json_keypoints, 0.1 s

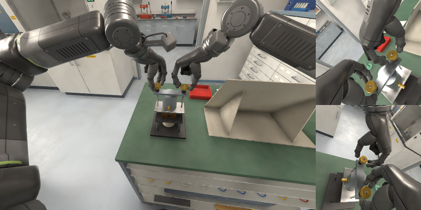R 492 51 235, 0 -1 -100, 30 95 -1, 32, tips 15 23 124, 24 70 126, 7 70 125, -10 40 65, -22 39 57. L 472 151 234, 0 0 -100, -97 23 0, 32, tips 15 -23 124, 23 -70 125, 6 -71 125, -10 -40 65, -22 -40 58. Base. Head 18 37. Camera 117 28 463, 71 24 -66, 30 -95 -2
{"right": {"points": [492.5, 52.6, 355.1, 484.1, 26.4, 235.4, 499.7, 76.4, 234.8], "thumb": [14.8, 23.0, 124.2], "index": [24.2, 70.2, 125.5], "middle": [6.6, 70.5, 125.3], "ring": [-10.1, 40.1, 64.7], "little": [-21.7, 39.4, 56.9]}, "left": {"points": [472.8, 150.8, 353.7, 446.9, 157.0, 233.8, 498.0, 145.2, 233.6], "thumb": [15.0, -23.1, 124.1], "index": [23.4, -70.4, 124.9], "middle": [5.7, -70.8, 124.8], "ring": [-9.8, -40.1, 64.5], "little": [-21.9, -39.7, 57.5]}, "base": [0.0, 0.0, 0.000], "head": [0.308, 0.640]}

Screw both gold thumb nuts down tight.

{"right": {"points": [493.0, 52.4, 354.9, 497.9, 26.3, 235.0, 486.9, 77.5, 234.8], "thumb": [15.0, 23.3, 124.2], "middle": [6.6, 70.6, 125.3], "ring": [-10.1, 40.3, 65.2], "little": [-21.5, 39.5, 58.3]}, "left": {"points": [474.1, 149.5, 354.4, 448.2, 142.3, 234.5, 498.8, 156.7, 234.3], "thumb": [15.1, -23.3, 124.1], "index": [23.5, -70.3, 124.9], "ring": [-9.8, -40.3, 65.9], "little": [-21.7, -40.0, 57.7]}}
